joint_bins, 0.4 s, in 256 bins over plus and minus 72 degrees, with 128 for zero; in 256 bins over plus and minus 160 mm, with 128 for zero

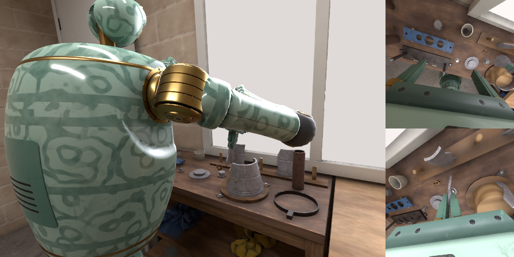R joints 70 41 -56 107 -145 119 31, 497 -171 135, 6 21 -98, -24 -95 -21, 6. L joints 127 29 -104 94 147 -107 96, 501 125 283, 0 0 -100, 0 -100 0, 110. Torso joints 277. Base. Camera -249 -481 371, 81 55 -19, 55 -83 -7

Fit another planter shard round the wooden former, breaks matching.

124 139 129 141 123 125 177 0 128 128 128 128 128 128 128 255 128 128 128 128
